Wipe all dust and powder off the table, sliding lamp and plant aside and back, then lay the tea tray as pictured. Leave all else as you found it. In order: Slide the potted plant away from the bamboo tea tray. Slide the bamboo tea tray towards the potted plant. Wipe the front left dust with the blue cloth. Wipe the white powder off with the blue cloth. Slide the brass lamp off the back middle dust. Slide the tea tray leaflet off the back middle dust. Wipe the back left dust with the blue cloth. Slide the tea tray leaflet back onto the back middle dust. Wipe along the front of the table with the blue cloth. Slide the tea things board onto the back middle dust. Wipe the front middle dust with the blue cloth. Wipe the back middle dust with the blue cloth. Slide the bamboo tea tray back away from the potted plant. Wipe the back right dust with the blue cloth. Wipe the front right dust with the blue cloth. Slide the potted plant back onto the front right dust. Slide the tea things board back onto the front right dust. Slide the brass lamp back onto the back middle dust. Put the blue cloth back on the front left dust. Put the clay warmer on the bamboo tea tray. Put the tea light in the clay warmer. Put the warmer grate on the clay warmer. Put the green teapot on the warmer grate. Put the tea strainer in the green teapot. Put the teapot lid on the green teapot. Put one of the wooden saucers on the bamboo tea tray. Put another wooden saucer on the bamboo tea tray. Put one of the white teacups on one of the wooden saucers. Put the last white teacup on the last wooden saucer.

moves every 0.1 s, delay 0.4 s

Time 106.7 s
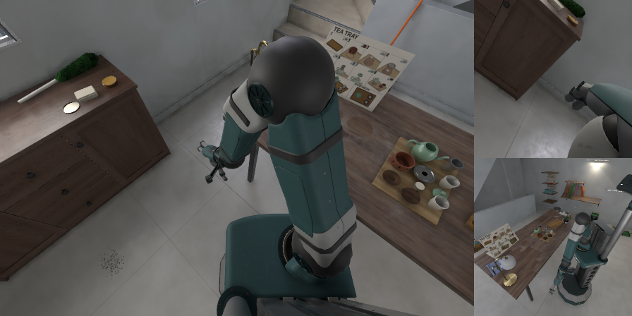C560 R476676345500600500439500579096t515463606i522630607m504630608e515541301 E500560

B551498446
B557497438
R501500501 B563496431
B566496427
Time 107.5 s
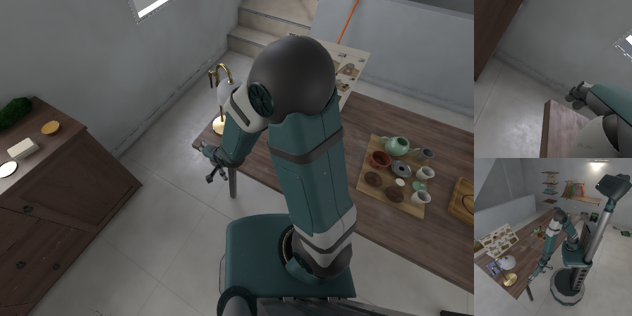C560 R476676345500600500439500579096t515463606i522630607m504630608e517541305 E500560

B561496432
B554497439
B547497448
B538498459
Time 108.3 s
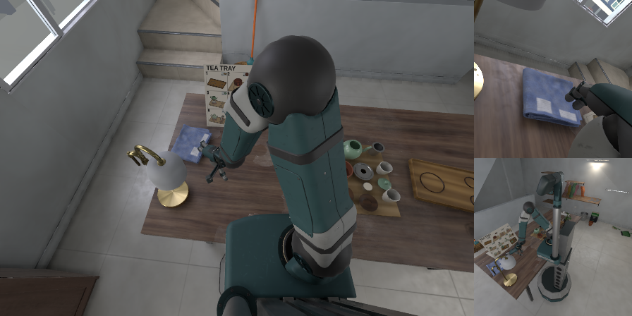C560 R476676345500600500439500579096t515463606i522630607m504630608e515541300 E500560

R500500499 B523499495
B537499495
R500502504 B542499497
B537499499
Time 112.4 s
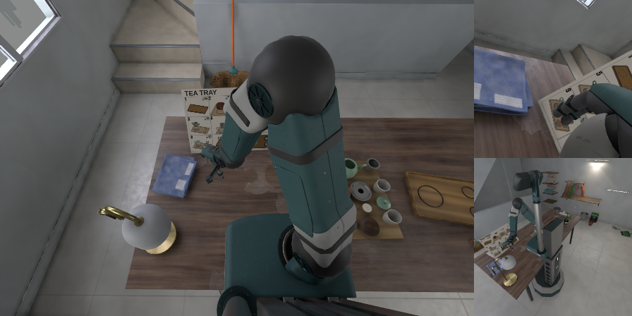C560 R476676345500600500439500579096t516488623i521606624m504606625e515541300 E500560

R500469524497506500500t500516501i500486501m500488500
R501470535495509499500t500511500i500490500m500488500
R501471543494510499500t500512500i500490500m500488500
R501471544495510500500t500513500i500490500m500488500
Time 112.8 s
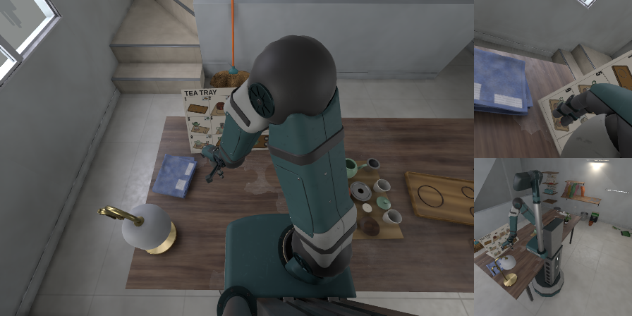C560 R476673346500600499440501580088t515495624i521597626m504601625e518538297 E500560

R501470543495510500500t500511500i500489500m500488500
R502470544495510500500t500502500i500495500m500489500
R502471545495509500500t500502500i500495500m500495500
R502471544495509500500t500499500m499500500
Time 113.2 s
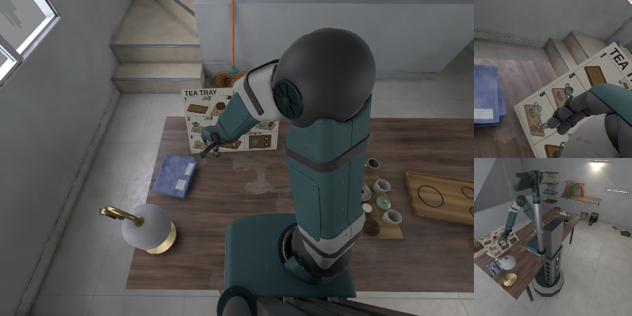C560 R476660361500600492450507587056t515512625i521582626m504585625e523537296 E500560

R502471543495509500500t500509498i500492498m500498499
R502471544495509500500t500502500i500499500m500498500
R501471544495508500500t500508499i500495499m500496500
R501471544495508500500t500498500i500503500m500499500
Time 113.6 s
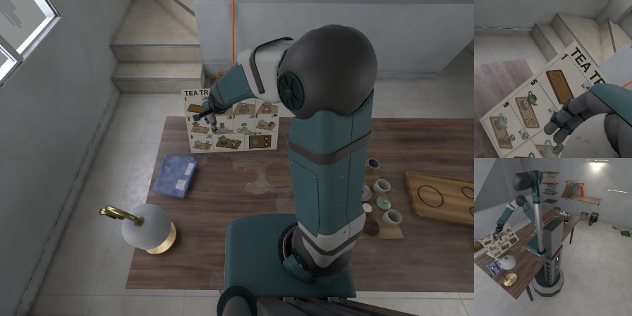C560 R476648379499599485463514592040t515519625i521574626m504574625e524538301 E500560

R502471543495508500500i500502500
R502471543496508500500
R501472544496508500500
R500474543496507500500
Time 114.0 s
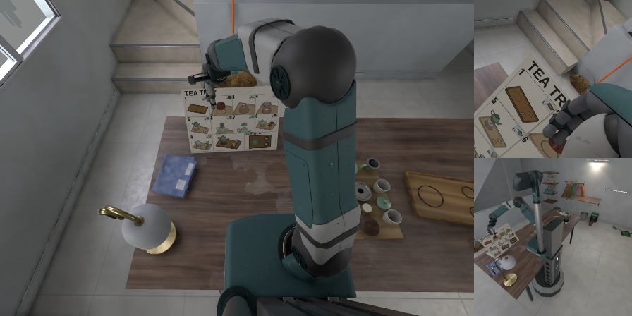C560 R476637394497597478474521594032t516523624i521570625m504572625e523542307 E500560

R501486537496506500500
R501501529497505500500
R500519518
R500531509500502500500
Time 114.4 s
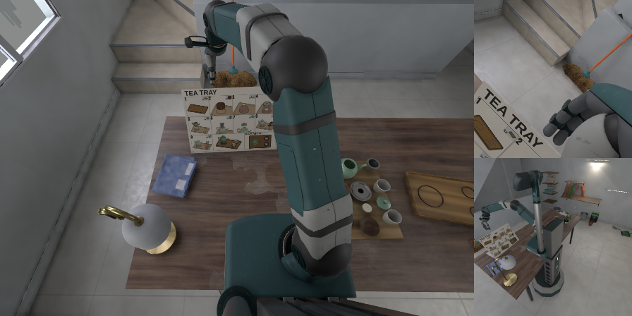C560 R476623415494595470486529595035t515522624i521572625m504572625e519556324 E500560

R500531503
R501523500
R500512500
hold
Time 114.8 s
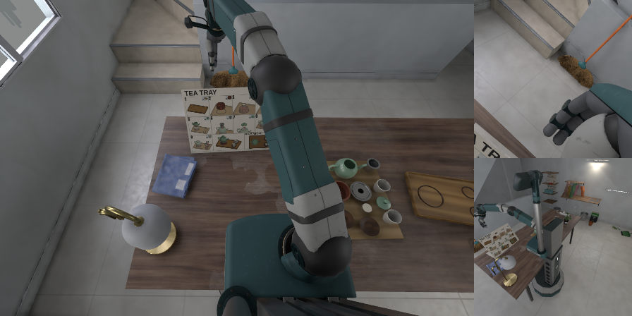C560 R476626425492594467492533594035t515521624i521572625m504572625e518568332 E500560

hold
R501500500500500500500
R500501499
R500510495496500499500
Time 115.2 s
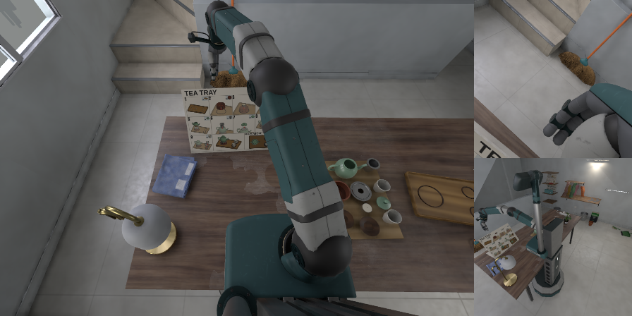C560 R476634425492594467493533594035t515521624i521572625m504572625e517569333 E500560

R499520491493500497500
R499524490491500497500
R499522490491500497500
R500519490492500497500
R500516492494500498500
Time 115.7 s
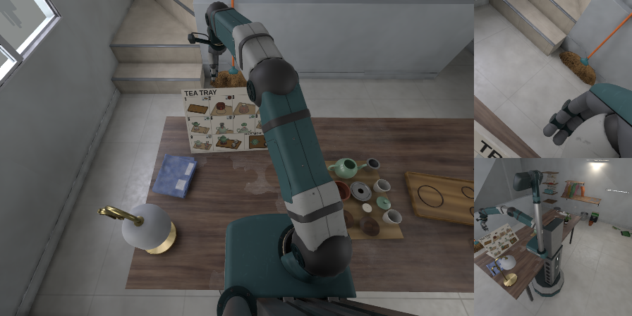C560 R476637424493593464493536593035t515521624i521572625m504572625e517571334 E500560

R500509496496500499500
R500503498
hold
R500500500500500500500t500504500i500496500m500496500
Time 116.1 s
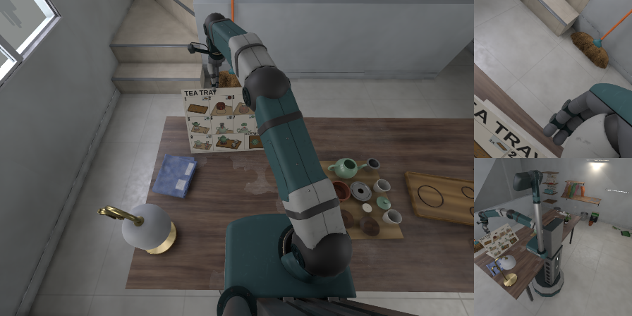C560 R476646419496588453495547588035t515521624i521572625m504572625e515577336 E500560

R500500500
Ri500495500m500496500
Rt500503500i500495500m500496500
Ri500495500m500496500
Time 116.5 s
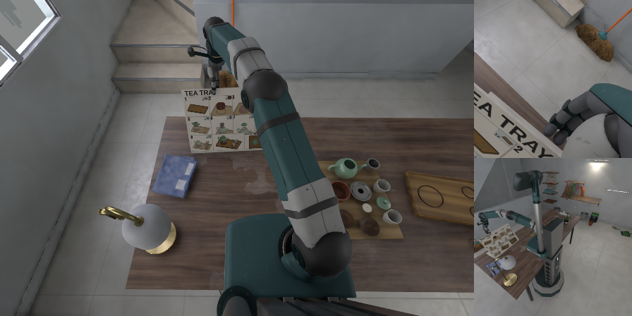C560 R476647419497587451496549587035t515522624i521572625m504572625e515578337 E500560

Rt500503500i500495500m500496500
Rt499503500i500495500m500496500
Rt499503500i500495500m500496500
Rt500503500i500495500m500496500
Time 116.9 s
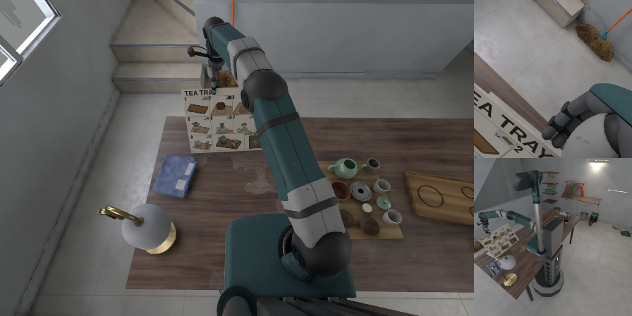C560 R476647419497587451496549587025t516526624i521565625m504567625e515578337 E500560

Rt500503500i500495500m500496500
Rt500504500i500495500m500495500
Ri500495500m500495500
Rt500504500i500495500m500495500
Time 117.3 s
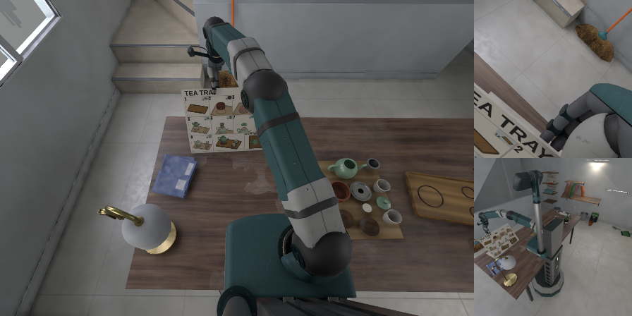C560 R476647419497587451496549587017t515529624i521560625m504562625e515578337 E500560

Rt500504500m500495500
Rt500504500i500499499m500495500
Rt500504500m500497500
Rt500501500i500497499m500500499
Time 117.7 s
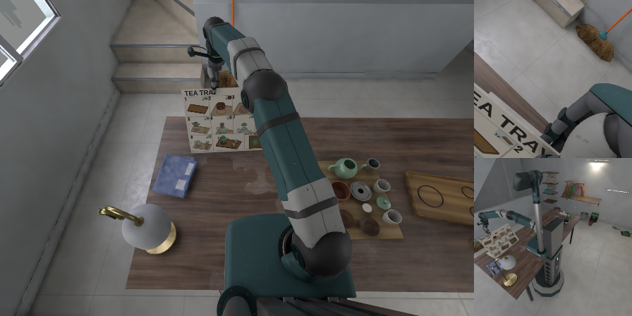C560 R476647419497587451496549587007t515533624i521554626m504556625e515578337 E500560

Rt501509497i499491497m500497498
Rt502518492i498485494m500494496
Rt503524489i498482492m501491495
Rm501492496
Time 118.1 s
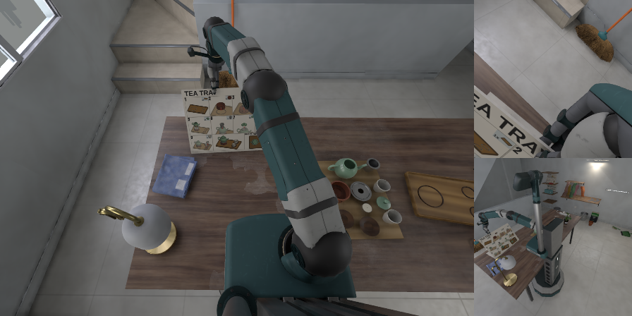C560 R476647419497587451496549587001t515536624i521552625m504552626e515579337 E500560

Rt503523490i499483492
hold
hold
hold
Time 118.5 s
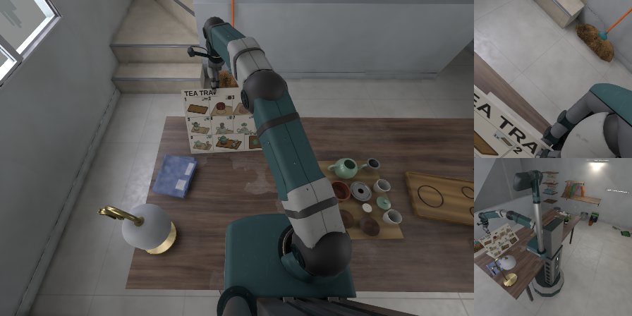C560 R476648419497587451496549587000t515538623i520550625m505551624e515578337 E500560

hold
R499499499
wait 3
R510499500
R522499499
R532499498500499499500
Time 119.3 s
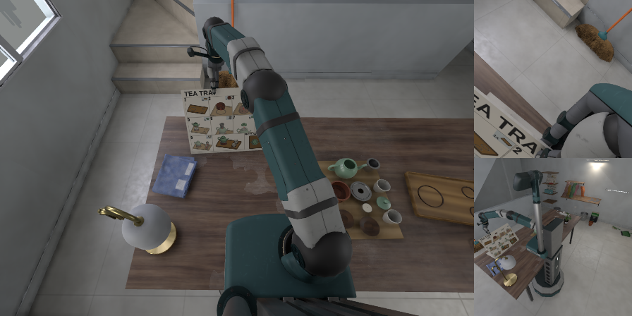C560 R476647418497587451496549587000t515538624i521550625m505551625e515578337 E500560

R537499498
R539499498
R540499499500499499500
R541499499
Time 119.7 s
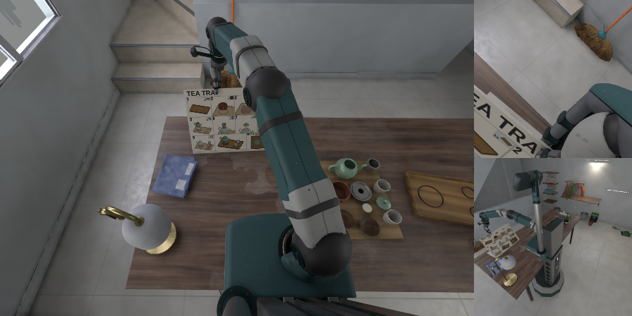C560 R480647418497587451496549587000t515538624i521550625m505551625e517575336 E500560

R540500498500499499500
R540500498
R540499498500500499500
R540499499
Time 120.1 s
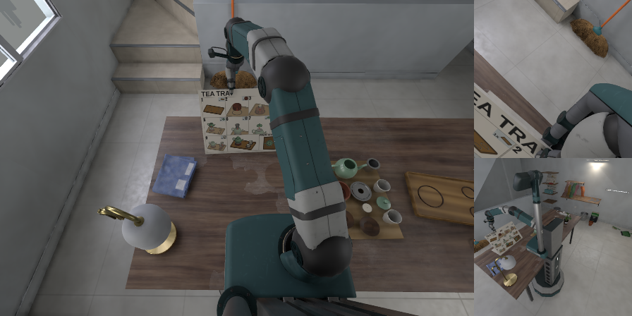C560 R498647417499587451495549587000t515538624i521550625m505551625e526567334 E500560

R540499499500499499500
R540499498
R540499498499499499500
R541499498499499499500
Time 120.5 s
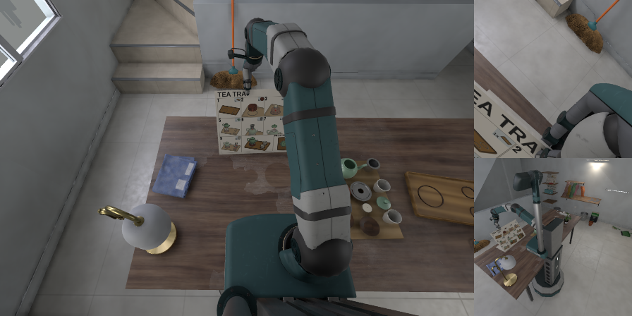C560 R515647416501587451496549587000t515538624i521550625m505551625e533563332 E500560

R540500498500499499500
R540499498500499499500
R540499498500499499500
R540500499
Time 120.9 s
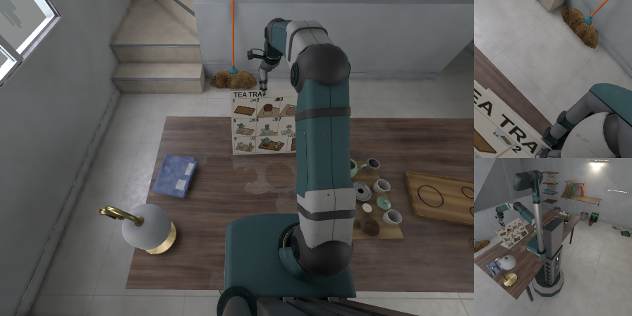C560 R530647416502587451496549587000t515538624i521550625m505551625e539561332 E500560

R540500499500499499500
R540499498500499499500
R540499498
R540499498500499499500
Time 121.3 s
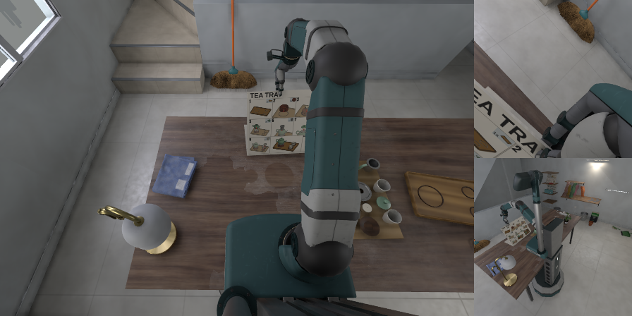C560 R549647415504587451496549587000t515538624i521550625m505551625e547561331 E500560

R540500498500499499500
R540499498
R541499498500499499500
R540500498500499499500
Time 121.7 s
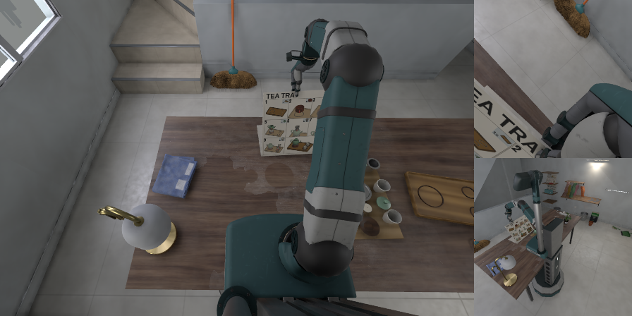C560 R565647414506587451496549587000t515538624i521550625m505551625e555562331 E500560

R540500498
R540499498500499499500
R541499498500499499500
R541499498
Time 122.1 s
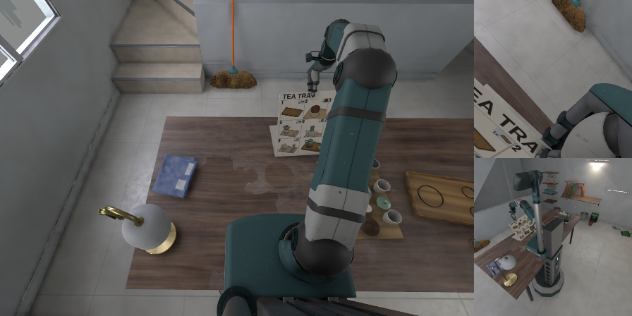C560 R582647414508587451496549587000t515538624i521550625m505551625e562565332 E500560

R540500498500499499500
R538500498501499499500
R536500498501499499500
R529499498500499499500i498485493
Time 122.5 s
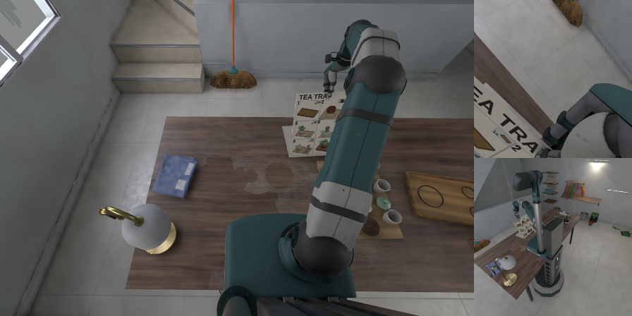C560 R599647413509587451496550587000t515538624i521550625m505551625e569570333 E500560

R521499499
R510499500
hold
R501499499i496487494
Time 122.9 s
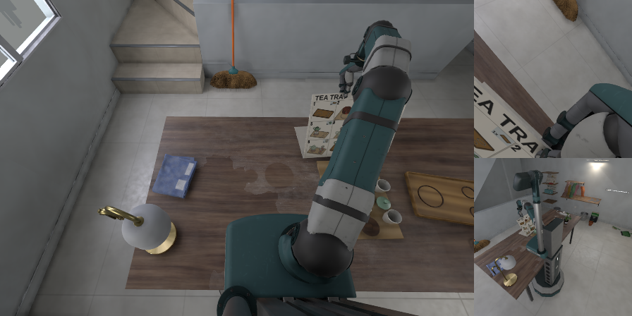C560 R614647412511587451496549587000t515538624i521550625m505551625e576576333 E500560

hold
Rt501518493i495489495m500495497
Rt499507498i496496498m500498499
Rt499499500i499501500m500501500
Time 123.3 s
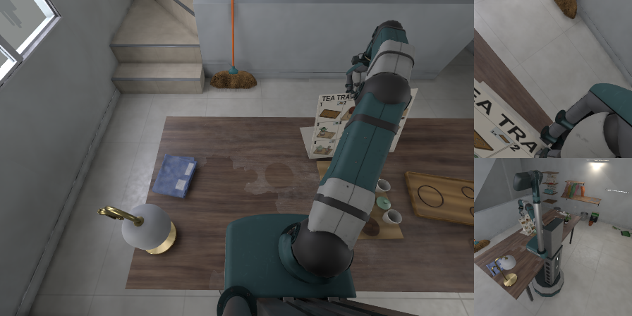C560 R618647412512586451496550587000t516538624i524549625m505551625e578578334 E500560

Rt500497500i501503500m500503500
Rt500495499i501506500m500505500
Rt499485500i501520501m500518501
Rt499489500i500518500m500515500
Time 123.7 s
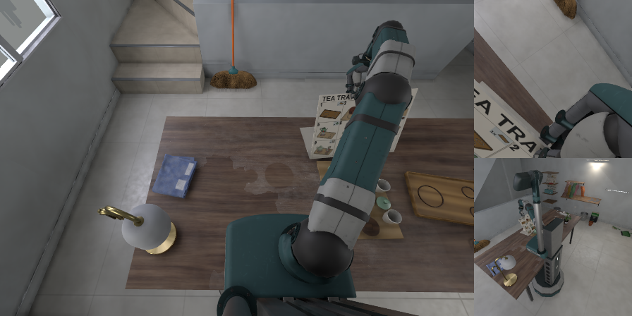C560 R618647412512587451496549587000t517537624i524550625m505551625e578578334 E500560

Rt499494501i497512500
Ri497503500m499503500
Ri497500500
R500498501501500500500
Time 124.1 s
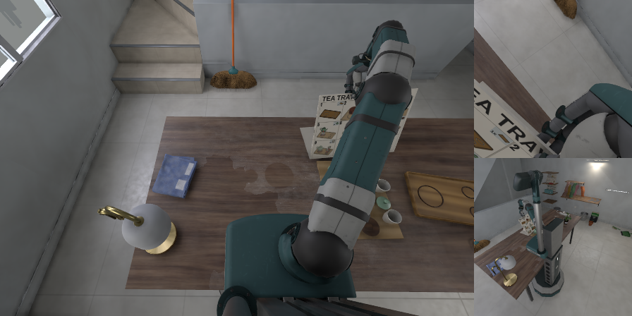C560 R618647412512587451496549587021t516527624i525563626m505563626e578578334 E500560

R499489505505500498500
R498479510509500496500
R496472513511500495500
R493473513511500495500t500495500i500505500m500505500
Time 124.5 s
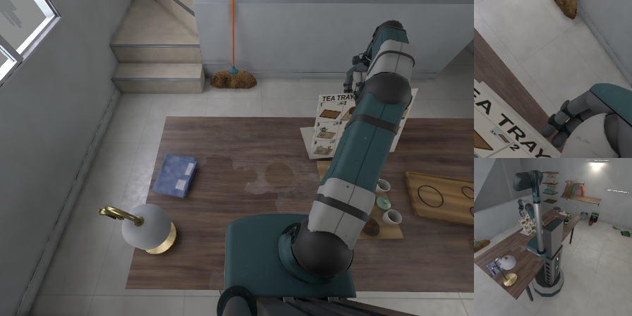C560 R618647412512587451496549587030t515524625i522570626m504569625e578578334 E500560

R482484506508499497500t500483500i500517500m500517500
R470498497505498499500t500472500i500528500m500526500
R458508491503497500500t500469498i500527499m500526501
R451512489503497500500t500479498m500521500
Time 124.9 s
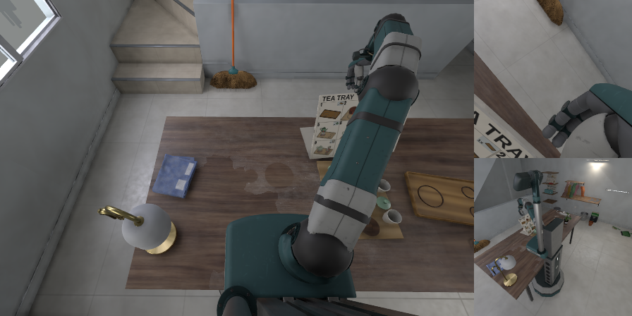C560 R618638417517591463498538592030t515524625i521570626m504569625e574568330 E500560

R449514487503497501500i500509498m500512499
R448514487503496501500
R448515487503496501500
R447515487503495501500
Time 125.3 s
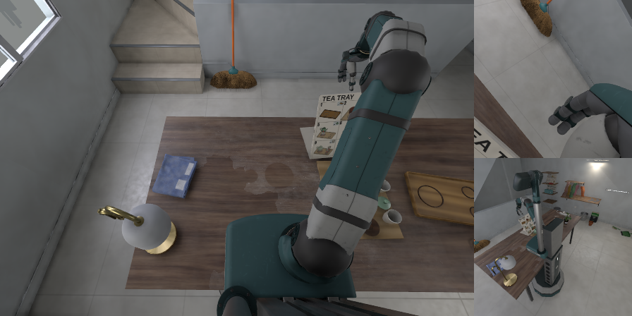C560 R604638416520593470496531595090t515494624i521600626m504598627e565556324 E500560

R447514487502495501500
R447514488502495502500
R447515488502495502500
R447515487503494502500
